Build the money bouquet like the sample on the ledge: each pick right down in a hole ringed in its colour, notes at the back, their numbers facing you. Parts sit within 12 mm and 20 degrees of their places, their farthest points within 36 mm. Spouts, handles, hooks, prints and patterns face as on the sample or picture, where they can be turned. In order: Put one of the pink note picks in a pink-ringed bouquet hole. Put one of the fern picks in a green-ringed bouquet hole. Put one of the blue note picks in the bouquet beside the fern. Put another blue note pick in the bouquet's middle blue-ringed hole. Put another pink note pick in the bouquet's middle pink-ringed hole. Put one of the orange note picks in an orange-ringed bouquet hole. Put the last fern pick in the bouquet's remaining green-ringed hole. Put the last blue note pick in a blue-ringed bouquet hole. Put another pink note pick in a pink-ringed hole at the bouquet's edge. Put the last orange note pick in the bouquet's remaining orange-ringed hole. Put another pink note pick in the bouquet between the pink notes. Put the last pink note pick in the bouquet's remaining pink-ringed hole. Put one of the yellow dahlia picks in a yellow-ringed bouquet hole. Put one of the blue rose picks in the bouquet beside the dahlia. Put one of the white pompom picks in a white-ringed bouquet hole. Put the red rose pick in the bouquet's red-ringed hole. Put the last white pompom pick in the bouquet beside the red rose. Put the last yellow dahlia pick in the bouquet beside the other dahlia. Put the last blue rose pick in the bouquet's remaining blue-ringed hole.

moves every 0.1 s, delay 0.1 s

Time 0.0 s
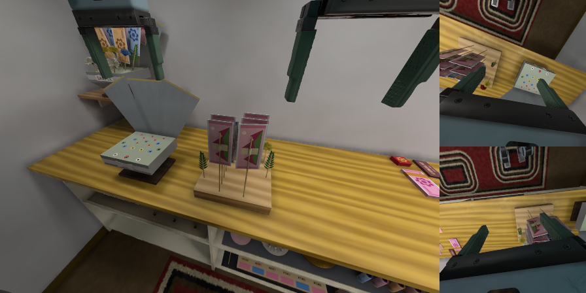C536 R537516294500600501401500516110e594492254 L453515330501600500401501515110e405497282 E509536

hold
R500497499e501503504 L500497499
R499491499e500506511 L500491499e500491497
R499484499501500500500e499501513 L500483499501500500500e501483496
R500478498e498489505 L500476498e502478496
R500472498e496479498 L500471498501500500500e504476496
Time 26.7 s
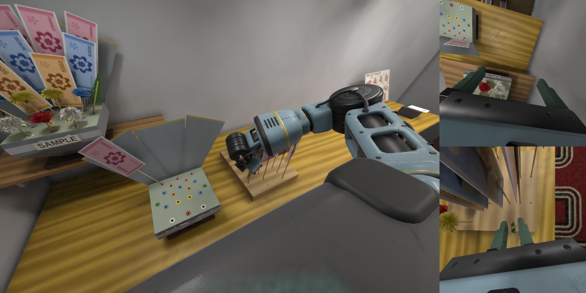C541 R534624353539586532562501422023e581543331 L365522297500600500410500457110e380503231 E474541

hold
hold
R500501500500500500478
R500500500
hold
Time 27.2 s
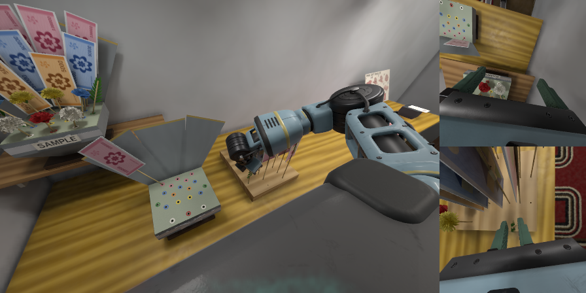C541 R534624353539586532562501422014e581543331 L365522297500600500410500457110e380503230 E474541

hold
hold
R500497500
R500493500
R500489500
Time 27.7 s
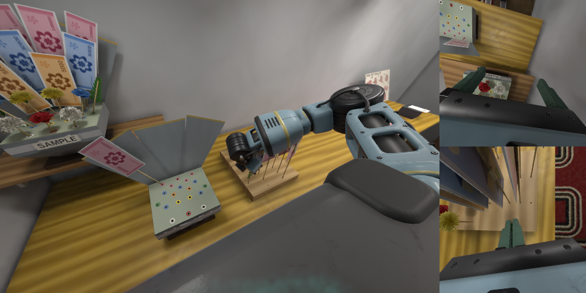C541 R534623353539586532562501422003e582542331 L365522297500600500410500457110e380503230 E474541

R500486500
R500482500
R500479500
R499477499
R496475499500497499500
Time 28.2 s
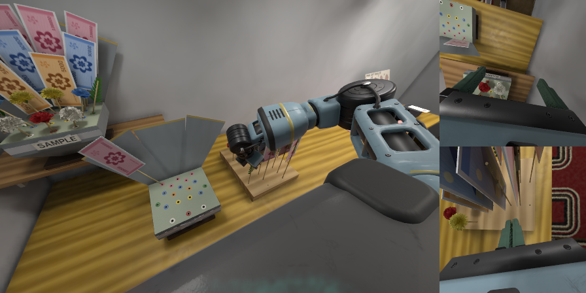C541 R534613353539586532562501422003e584538330 L365522297500600500410500457110e380503230 E474541

R488474496500491498500
R479473493501483497500e487482501
R468475489501475495500
R460479486501469494500
R457483485501467493500
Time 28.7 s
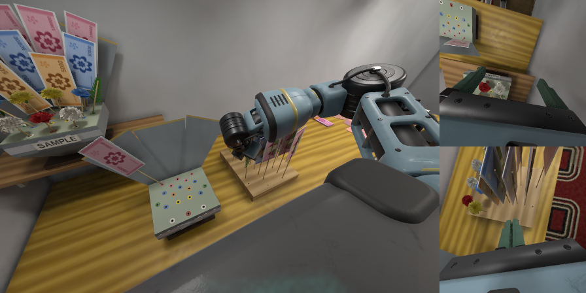C541 R525601350534584542580499439003e579531330 L365522297500600500410500457110e380503230 E474541

R457485485500467493500e469485502
R457487485499467492500e470484501
R457489484498467492500e472486500
R457490483497467492500e474489499
R456489483496467492500e475489497
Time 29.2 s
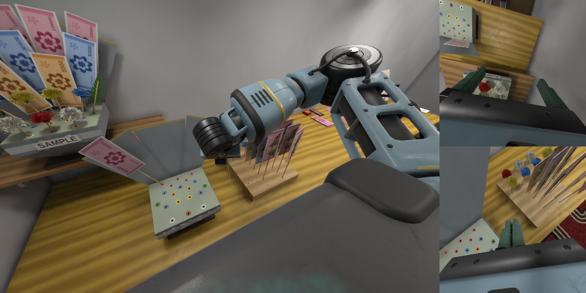C541 R498592340511581558598483505003e560522331 L365522297500600500410500457110e380503231 E474541

R456491482495468492500e475490497
R456492481495468491500e475492497
R456494481494468491500e475495497
R455494481493468491500e475496496
R456497479493468491500e474500496
